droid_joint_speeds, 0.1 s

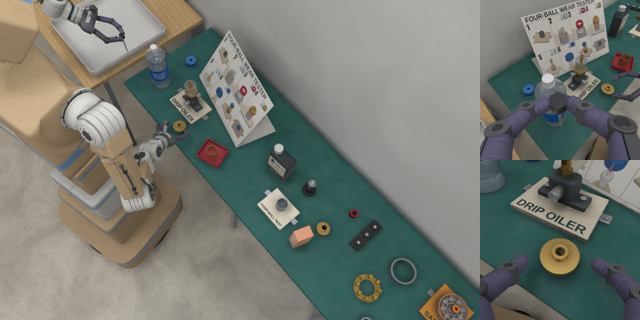R joints -15 23 -43 88 22 -14 111, 324 -203 776, 76 19 -62, 25 -97 0, 68, tips 0 -43 146, 0 42 147. L joints 35 41 -40 122 -55 -25 161, 404 88 1064, 43 -70 -58, -85 -52 0, 13, tips 0 13 146, 0 -16 146. Torso joints 630. Base. Camera -196 -831 2274, 34 20 -92, 58 -82 3

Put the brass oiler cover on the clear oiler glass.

[0.22, -0.16, 0.02, -0.45, -0.11, 0.18, 0.07, 0.46, 0.000, 0.000, 0.000, 0.000, 0.000, 0.000, 0.00, 0.00, 0.00, 0.01, 0.00, 0.00, 0.00, 1.00, 0.000, 0.000, 0.000, 0.000, 0.000, 0.000, 0.000, 0.000, 0.000, 0.00]
